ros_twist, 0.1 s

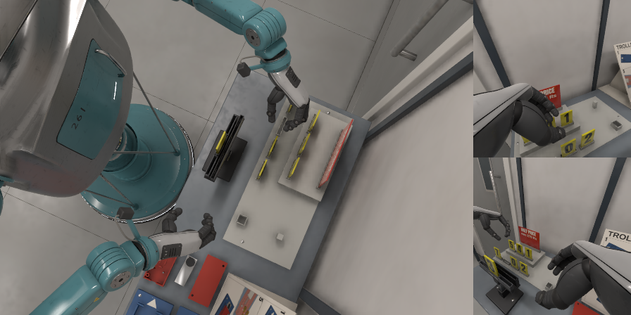R 357 -153 1053, -2 58 -81, 100 2 0, 45, tips 15 17 125, 21 77 125, 4 76 125. L 485 110 1017, -7 -55 -83, -99 16 -2, 22, tips 15 -28 125, 21 -66 125, 4 -65 126. Base. Camera 450 -173 2100, -3 16 -99, 96 28 1

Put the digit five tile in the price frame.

right_twist: {linear: {x: 0.000, y: 0.000, z: 0.000}, angular: {x: 0.00, y: 0.00, z: 0.00}}
right_gripper: {position: 0.045}
right_thumb: {thumb_x: 0.000, thumb_y: 0.000, thumb_z: 0.000}
right_index: {index_x: 0.000, index_y: 0.000, index_z: 0.000}
right_middle: {middle_x: 0.000, middle_y: 0.000, middle_z: 0.000}
left_twist: {linear: {x: 0.191, y: 0.131, z: -0.080}, angular: {x: 0.02, y: 0.06, z: 0.01}}
left_gripper: {position: 0.023}
left_thumb: {thumb_x: 0.000, thumb_y: 0.000, thumb_z: 0.000}
left_index: {index_x: 0.000, index_y: 0.000, index_z: 0.000}
left_middle: {middle_x: 0.000, middle_y: 0.000, middle_z: 0.000}
cmd_vel: {linear: {x: 0.000, y: 0.000}, angular: {z: 0.00}}
